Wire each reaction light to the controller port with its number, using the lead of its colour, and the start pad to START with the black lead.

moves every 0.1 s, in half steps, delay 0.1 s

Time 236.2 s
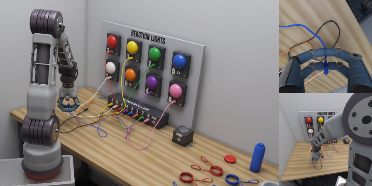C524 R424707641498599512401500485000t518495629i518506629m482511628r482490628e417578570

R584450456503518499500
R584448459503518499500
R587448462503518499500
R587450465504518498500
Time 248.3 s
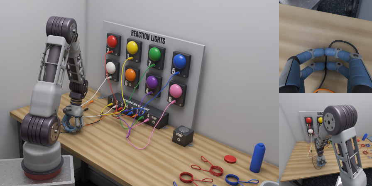C524 R428732628488596477411500546000t518493631i518506631m482509629r482491629e426589596

R495506475497490501500m500496501r500504501
R495506451497484501500t500501499m500500501r500500501
R503506432497478501500t500506495i500489493m500492496r500508496
R519506430497476501500t500514489i500478483m500481487r500518487
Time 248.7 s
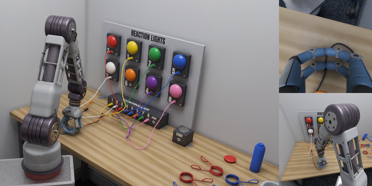C524 R429732620490596475407500537000t518494631i518506631m482508630r482493630e425587593

R538506438497478501500t500520483i500470473m500473477r500527477
R554506450497482501500t500521482i500469471m500471475r500529475
R563506458497486501500
R568506464498488499500
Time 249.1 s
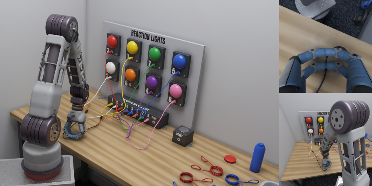C524 R438732610493596474403500524000t519496630i518505630m482508629r482494629e429586588

R568506464498488499500
R567506463498486499500m500470475
R566504460498486499500
R567504459498488499500
